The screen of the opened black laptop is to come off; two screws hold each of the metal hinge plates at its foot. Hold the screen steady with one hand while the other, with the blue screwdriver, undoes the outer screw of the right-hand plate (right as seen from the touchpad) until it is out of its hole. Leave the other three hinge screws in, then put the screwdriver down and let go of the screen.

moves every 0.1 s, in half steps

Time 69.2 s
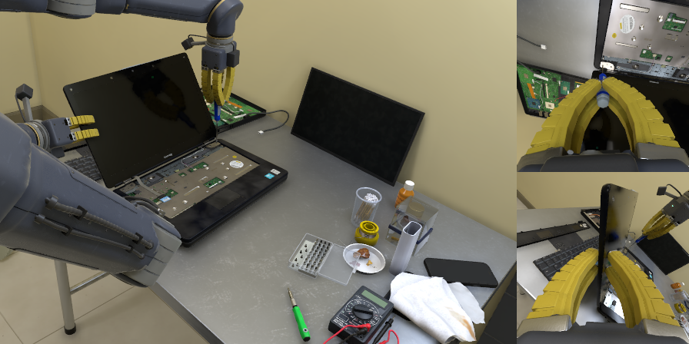C533 R419632486535528589586453481010e469622384 L487631536503600504472504404000e416558484

L498508499497382497500
L499508498494382495500
L499510498494382495500
L499510498497412497500
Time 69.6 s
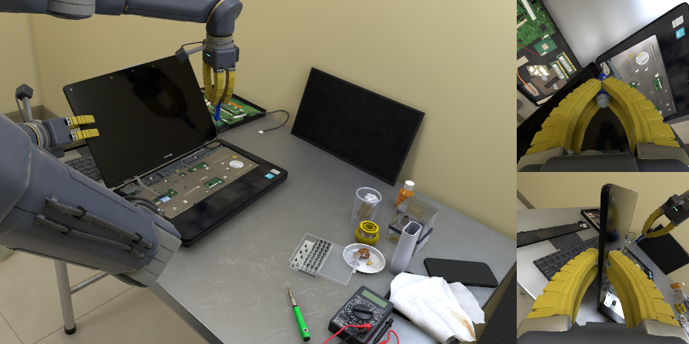C533 R419632486535528589586453481010e469622384 L487631536504600503554501416000e416558485

L499508498498458501500
hold
hold
L500500500
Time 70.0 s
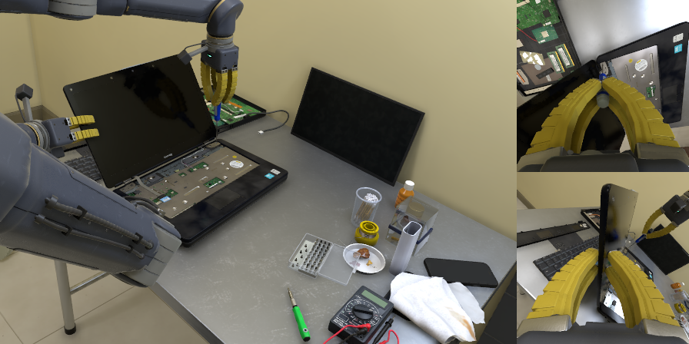C533 R419632486535528589586453481010e469622384 L487631536503600503562500421000e417558484

hold
hold
hold
hold
L500500500
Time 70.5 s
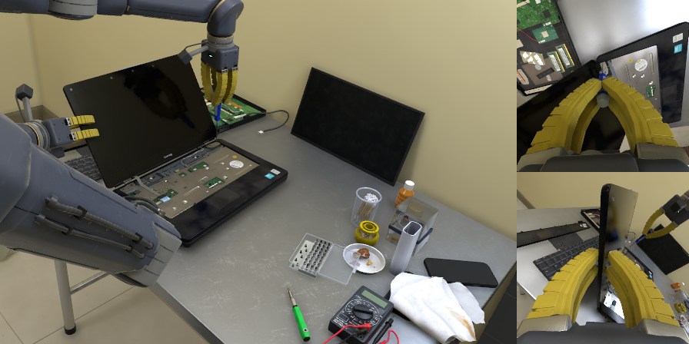C533 R419632486535528589586453481010e469622384 L487631536503600503562501421000e417558484

hold
hold
hold
L500500500500500500510
L500500500500500500504
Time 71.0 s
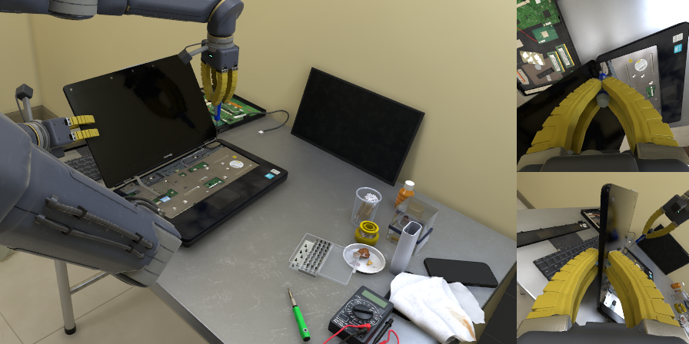C533 R419632486535528589586453481010e469622384 L487631536503600503562501421000e417558484

hold
hold
hold
hold
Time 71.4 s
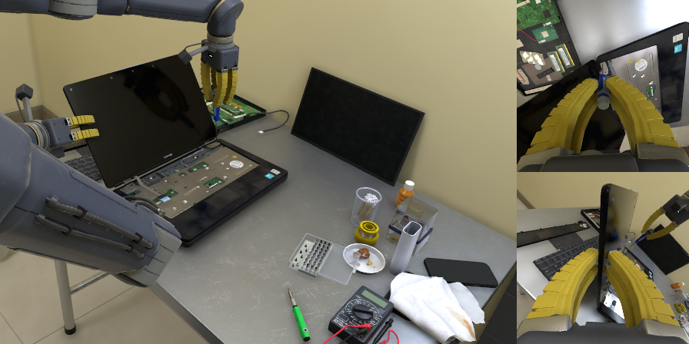C533 R419632486535528589586453481010e469622384 L487631536503600503562501421011e417558484

L500502500502514499500
L500506500502558501500
L498508501505598503500
L502504499505616503500
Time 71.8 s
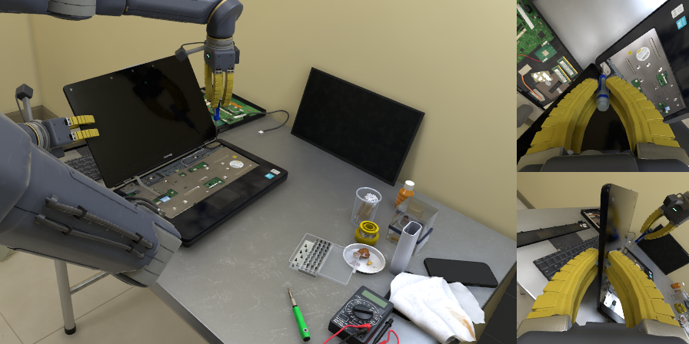C533 R419632486535529589586453481010e469622384 L487632536503600504526503404011e415558485

L499500502503616503500
L502498499503614503500
L500498500504614505500
L498498501504614505500
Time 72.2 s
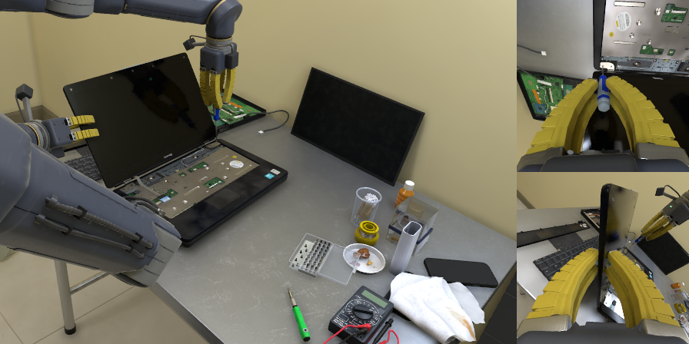C533 R419632486535528589586453481010e469622384 L487632536503600504444505417011e416558485

L502498499503612503500
L501498502505610503500
L500498500505612503500
L500500500504614505500
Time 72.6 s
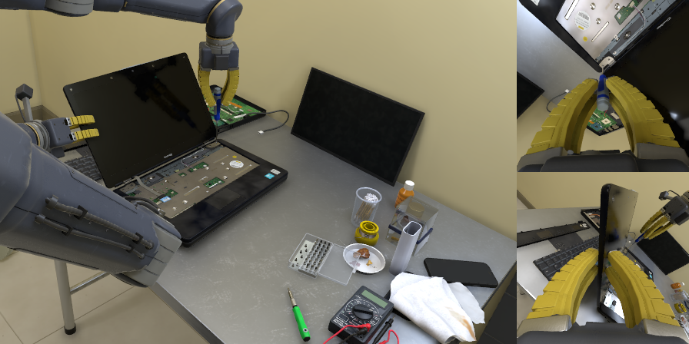C533 R419632486535529589586453481010e469622384 L487631536504600504401504487011e415556486

L500500500504616505500
L502500499503616503500
L499498502505618503500
L500498500504616505500
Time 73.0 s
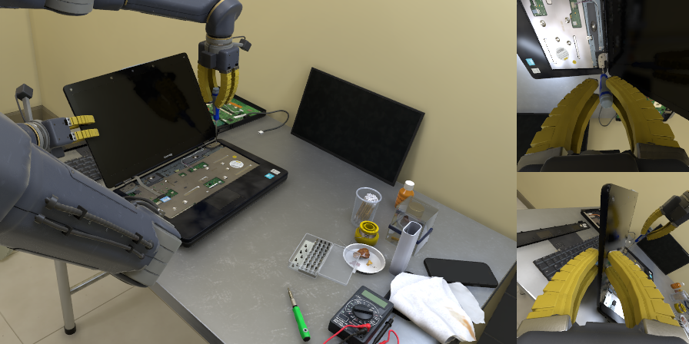C533 R419632486535528589586453481010e469622384 L487631536504600504426500568011e415556486

L500498500504614505500
L501498498503612503500
L498498501503610503500
L500498500504612505500
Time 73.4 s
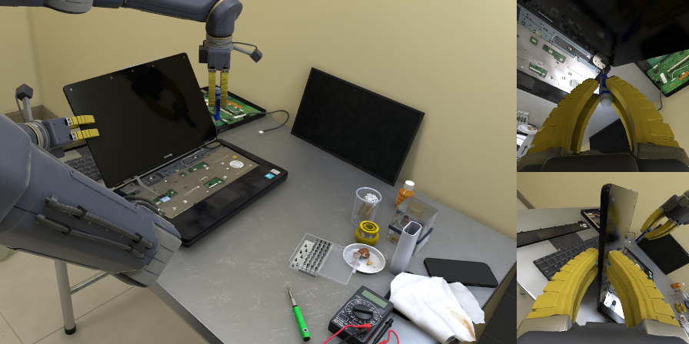C533 R419632486535528589586453481010e469622384 L487631536503600503501496600011e416555486

L502500499506612505500
L500500500505612503500
L498500501503612503500
L500498500504612505500
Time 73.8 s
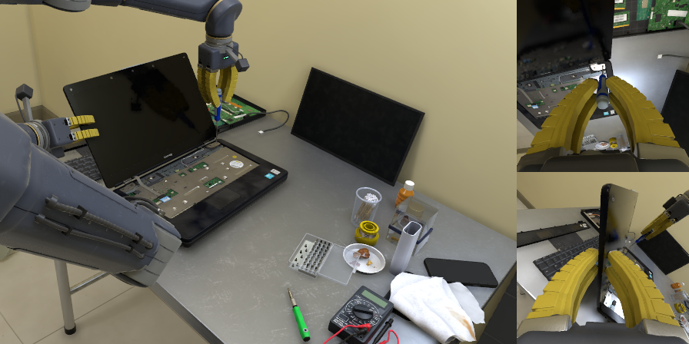C533 R419632486535528589586453481010e469622384 L487631536504600504576495565011e415554486

L500498500504610505500
L500500500503590503500
L500500500501546502500
hold
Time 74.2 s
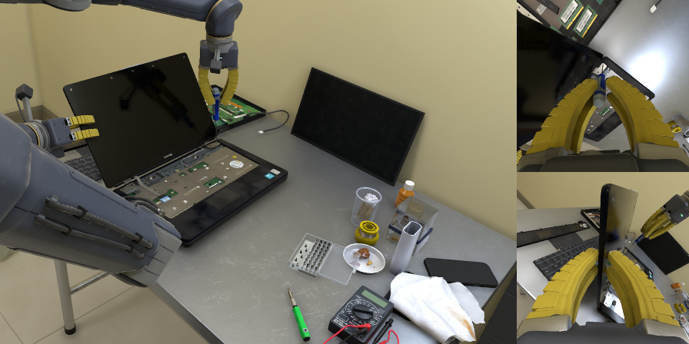C533 R419632486535528589586453481010e469622384 L487631536504600504600496509011e416554486

L499500498500502500500
hold
hold
hold
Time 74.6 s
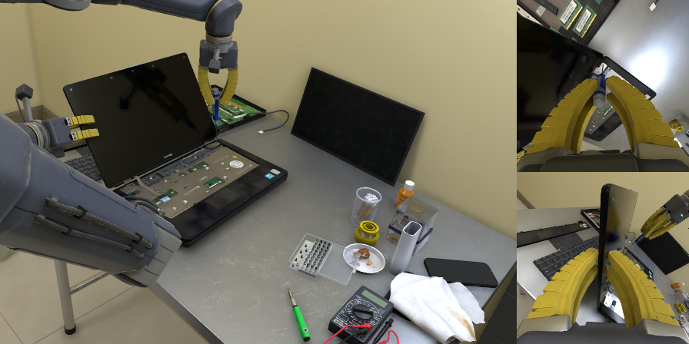C533 R419632486535528589586453481010e469622384 L487631536504600504600496508011e415553486

L501500502500498500489
hold
hold
hold
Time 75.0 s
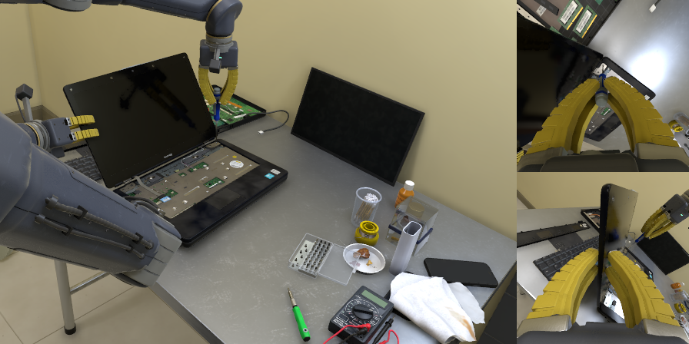C533 R419632486535528589586453481010e469622384 L487631536504600504600496509001e415554486

hold
hold
L500502500
L500508500
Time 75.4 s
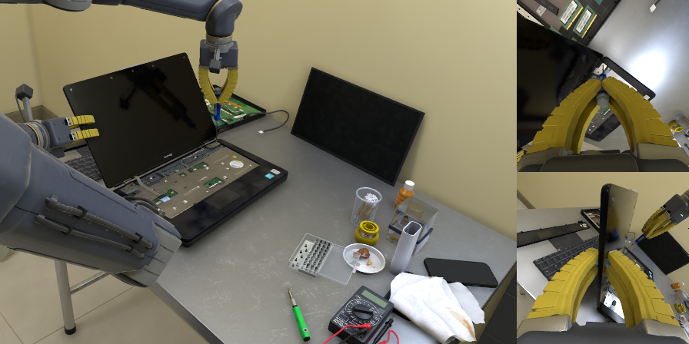C533 R419632486535528589586453481010e469622384 L487631536504600504600496509000e416554486

L500510500498478501500
L499510498496432499500
L499510498495398497500
L498510501497388497500
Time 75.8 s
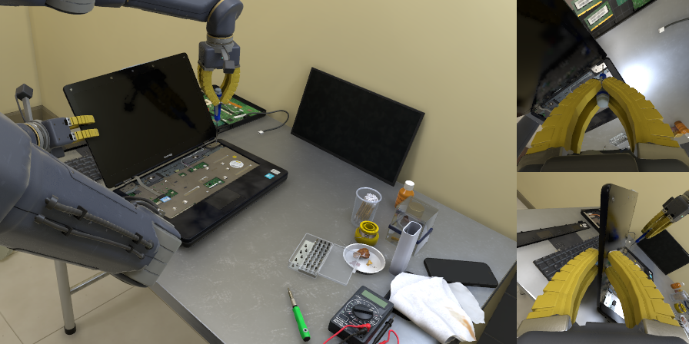C533 R419632486535528589586453481010e469622384 L487631536503600503587496550000e417554484

L498510501497388497500
L498510501497388497500
L498510501495386497500
L499510498495386497500
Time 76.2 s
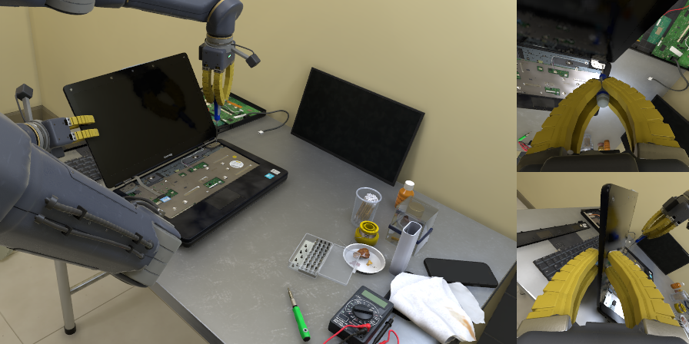C533 R419632486535528589586453481010e469622384 L487631536503600503521496598000e417555484

L499510498497386497500
L498508501497388497500
L498508501497388497500
L498508501497386497500
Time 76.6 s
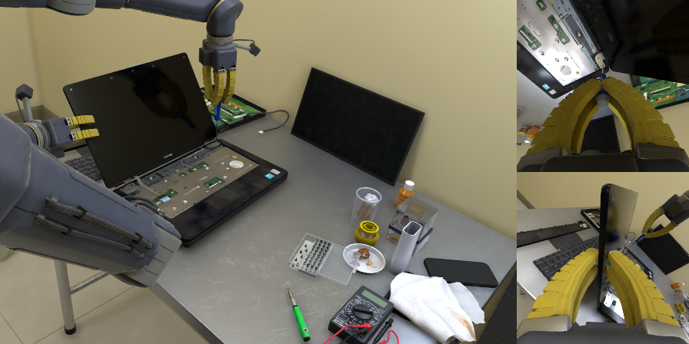C533 R419632486535528589586453481010e469622384 L487631536503600503441499581000e417555484

L498510501497386497500
L498510501497386497500
L499508498495386497500
L498508499494388495500e498514499
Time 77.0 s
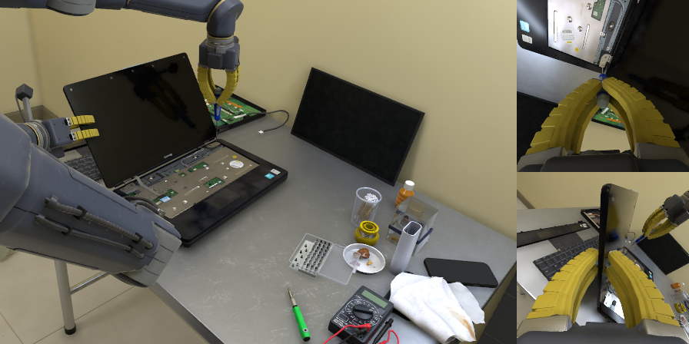C533 R419632486535528589586453481010e469622384 L487631536503600503401503510000e417555484

L498508501497388497500
L498510501497386497500
L499510498497386497500
L498510501497386497500
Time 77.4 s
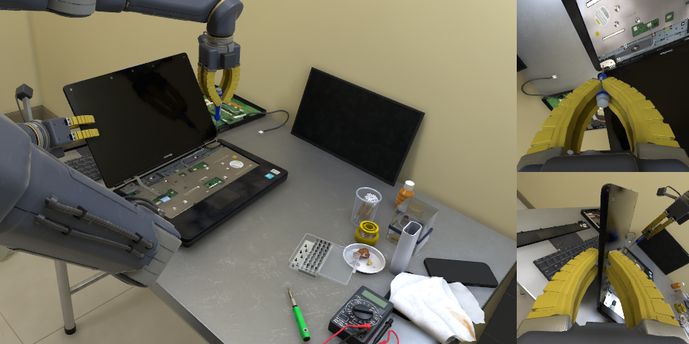C533 R419632486535528589586453481010e469622384 L487631536503600504426505433000e416557485

L498508501495384497500
L498508499495382497500
L498510499497380497500
L498510501497380497500
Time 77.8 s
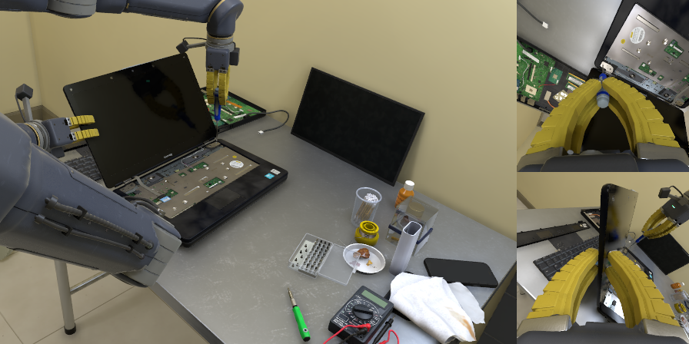C533 R419632486535528589586453481010e469622384 L487631536503600504504504400000e416557484

L498508501494382495500
L498508499497412497500
L498508501498458499500
hold
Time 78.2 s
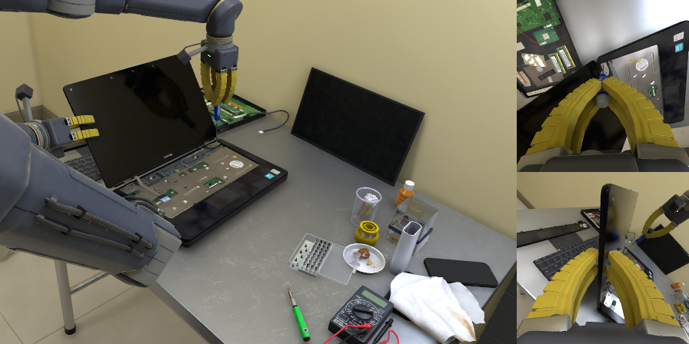C533 R419632486535528589586453481010e469622384 L487631536504600503561500421000e416558484

hold
L500500500
hold
hold
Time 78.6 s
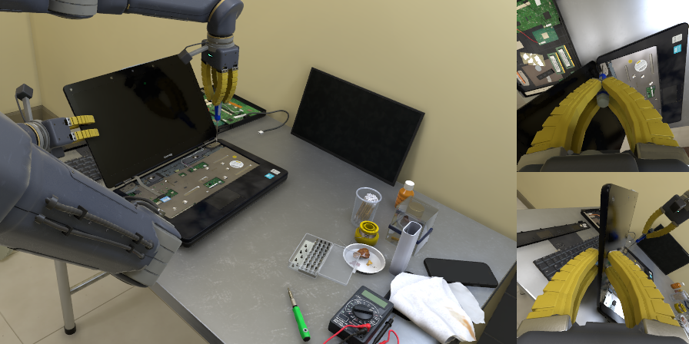C533 R419632486535528589586453481010e469622384 L488631536503600503561500421000e417557484

hold
hold
L500500500
hold
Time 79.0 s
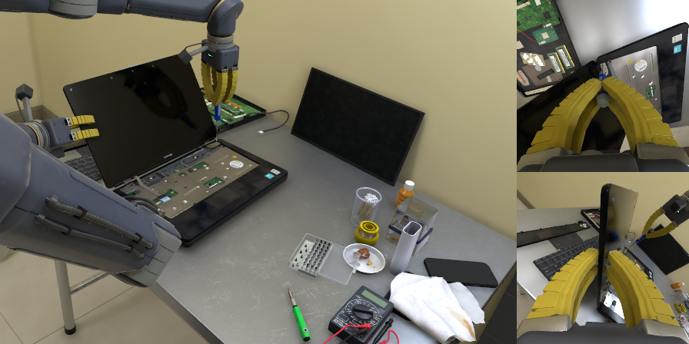C533 R419632486535528589586453481010e469622384 L488631536503600503561500421000e417557484

hold
hold
L500500500500500500510
L500500500500500500504
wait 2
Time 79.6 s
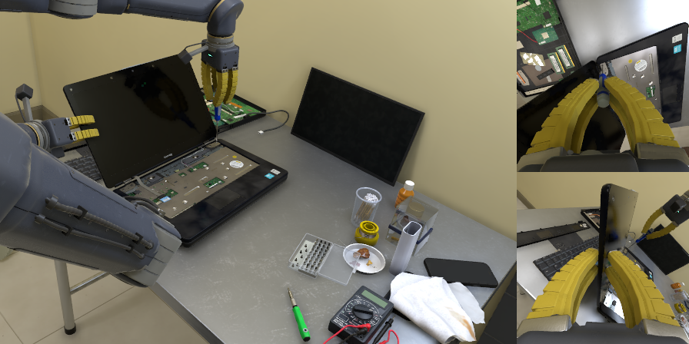C533 R419632486535528589586453481010e469622384 L488631536503600503561500421012e417557484

hold
hold
L500502500501514502500
L498506501503558503500
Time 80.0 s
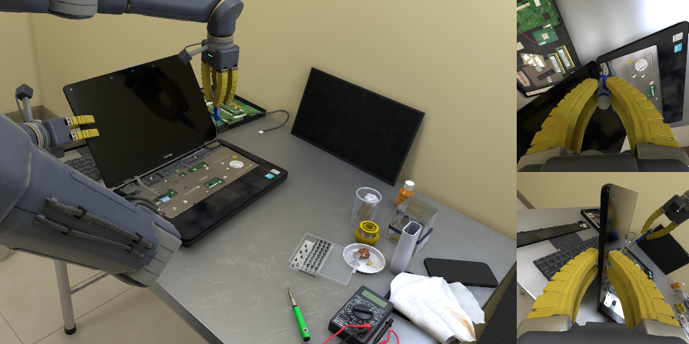C533 R419632486535528589586453481010e469622384 L487631536503600503558501419011e418558483

L498508499505598503500
L496504501505614503500
L498500501504618505500
L501498498504618505500
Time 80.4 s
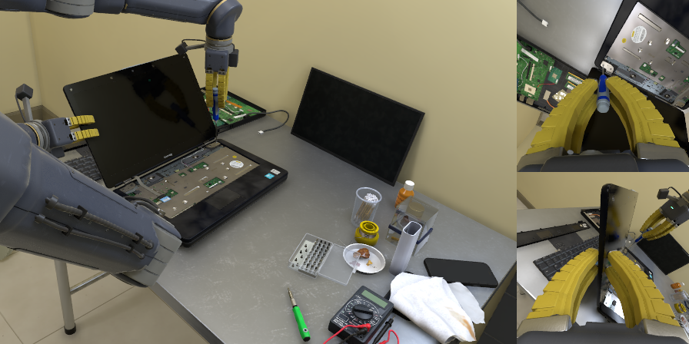C533 R419632486535529589586453481010e469622384 L487632536503600504482504402011e416557485

L501498498503618503500
L498498501503618503500
L500498500504618505500
L500500500504616505500
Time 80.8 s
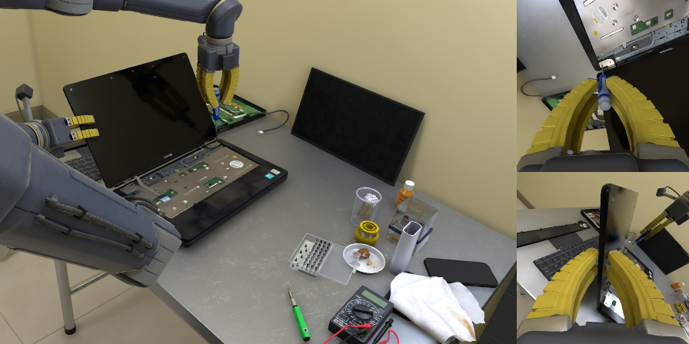C533 R419632486535528589586453481010e469622384 L487632536503600504413504451011e415556486

L500500500504616505500
L500500500504618505500
L500498500503618503500
L500498500503618503500
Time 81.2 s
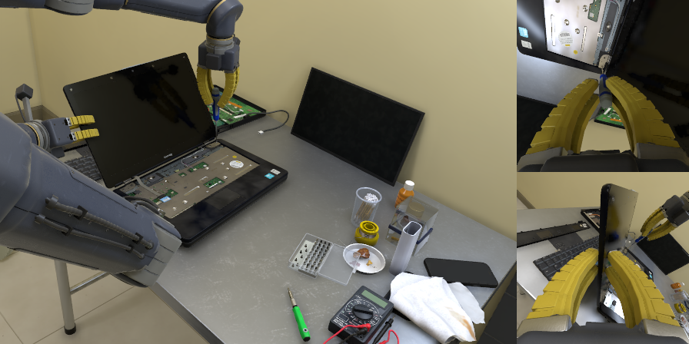C533 R419632486535529589586453481010e469622384 L487632536503600504407501536011e415555486

L500498500504616505500
L502498499504614505500
L500498500503612503500
L500498500501612504500
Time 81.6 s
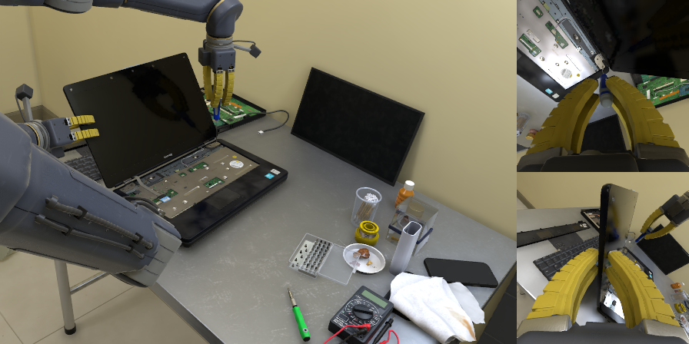C533 R419632486535528589586453481010e469622384 L487631536503600504467497594011e415555486

L500500500504612505500
L500500500504612505500
L498498501503612503500
L500498500503612503500
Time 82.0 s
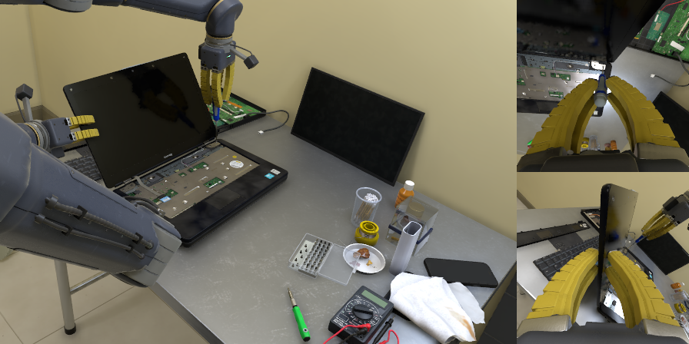C533 R419632486535529589586453481010e469622384 L487631536503600504548495588011e415554486

L500500500504610505500
L500500500504610505500
L500498500502610506500
L498498501501578504500
